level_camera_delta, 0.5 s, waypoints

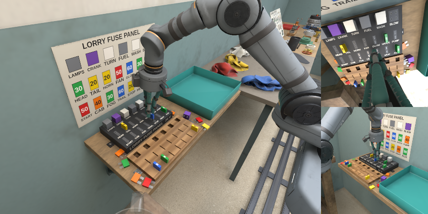R -30 465 567, -7 100 5, 18 -4 98, 11. Base. Camera 542, 2 61 79, 100 -3 0

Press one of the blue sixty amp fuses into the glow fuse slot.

R468502541501499501496 B500500500
